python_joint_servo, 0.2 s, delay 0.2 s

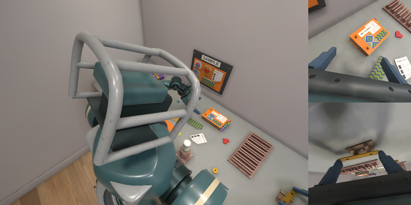R joints 76 78 -98 69 -40 74 76, 431 -454 31, 13 67 -73, -98 19 1, 89. L joints 46 40 -47 106 -116 64 -6, 526 92 83, 41 -57 -71, -81 -59 0, 110. Torso joints 337. Base. Camera -54 -208 774, 42 53 -73, 75 -66 -4
right.servo_j([1.327, 1.360, -1.709, 1.208, -0.692, 1.291, 1.334])
right.gripper.move(0.089)
left.servo_j([0.795, 0.692, -0.814, 1.851, -2.017, 1.111, -0.103])
left.gripper.move(0.110)
torso.move(0.337)
base.move(0.000, 0.000, 0.000)

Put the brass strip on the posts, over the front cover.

right.servo_j([1.398, 1.346, -1.665, 1.393, -0.779, 1.242, 1.537])
right.gripper.move(0.084)
